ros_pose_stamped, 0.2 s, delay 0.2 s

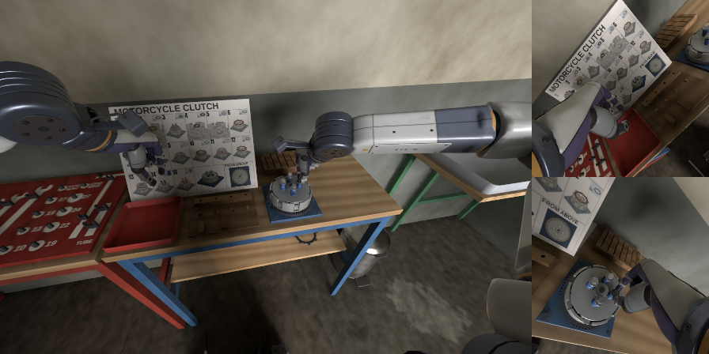R 532 -194 939, 0 1 -100, 99 -10 0, 0, tips 14 35 124, 16 56 125, 6 44 63, -10 41 57, -21 42 51. L 497 176 1033, 0 0 -100, -97 26 0, 11, tips 15 -28 124, 15 -66 126, 7 -43 74, -10 -40 66, -22 -39 59. Base. Camera 133 -15 1308, 75 -13 -65, -18 -98 0
right_pose: {position: {x: 0.5325, y: -0.1944, z: 0.9387}, orientation: {x: -0.743, y: -0.670, z: 0.000, w: 0.003}}
right_gripper: {position: 0.0003}
right_thumb: {thumb_x: 0.0142, thumb_y: 0.0348, thumb_z: 0.1242}
right_index: {index_x: 0.0160, index_y: 0.0564, index_z: 0.1254}
right_middle: {middle_x: 0.0064, middle_y: 0.0439, middle_z: 0.0634}
right_ring: {ring_x: -0.0097, ring_y: 0.0415, ring_z: 0.0565}
right_little: {little_x: -0.0215, little_y: 0.0416, little_z: 0.0511}
left_pose: {position: {x: 0.4975, y: 0.1762, z: 1.0331}, orientation: {x: -0.608, y: 0.794, z: 0.000, w: 0.001}}
left_gripper: {position: 0.0113}
left_thumb: {thumb_x: 0.0150, thumb_y: -0.0283, thumb_z: 0.1242}
left_index: {index_x: 0.0154, index_y: -0.0658, index_z: 0.1257}
left_middle: {middle_x: 0.0067, middle_y: -0.0434, middle_z: 0.0739}
left_ring: {ring_x: -0.0097, ring_y: -0.0404, ring_z: 0.0659}
left_little: {little_x: -0.0216, little_y: -0.0389, little_z: 0.0595}
base: {forward: 0.0000, left: 0.0000, turn_left: 0.000}

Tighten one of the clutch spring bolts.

right_pose: {position: {x: 0.5313, y: -0.1953, z: 0.9377}, orientation: {x: -0.961, y: -0.278, z: 0.002, w: 0.003}}
right_gripper: {position: 0.0000}
right_thumb: {thumb_x: 0.0160, thumb_y: 0.0494, thumb_z: 0.1194}
right_index: {index_x: 0.0181, index_y: 0.0430, index_z: 0.1202}
right_middle: {middle_x: 0.0063, middle_y: 0.0444, middle_z: 0.0628}
right_ring: {ring_x: -0.0103, ring_y: 0.0425, ring_z: 0.0560}
right_little: {little_x: -0.0212, little_y: 0.0413, little_z: 0.0514}
left_pose: {position: {x: 0.4973, y: 0.1766, z: 1.0327}, orientation: {x: -0.608, y: 0.794, z: 0.000, w: 0.001}}
left_gripper: {position: 0.0115}
left_thumb: {thumb_x: 0.0150, thumb_y: -0.0284, thumb_z: 0.1242}
left_index: {index_x: 0.0153, index_y: -0.0656, index_z: 0.1257}
left_middle: {middle_x: 0.0066, middle_y: -0.0435, middle_z: 0.0740}
left_ring: {ring_x: -0.0097, ring_y: -0.0404, ring_z: 0.0660}
left_little: {little_x: -0.0207, little_y: -0.0389, little_z: 0.0596}
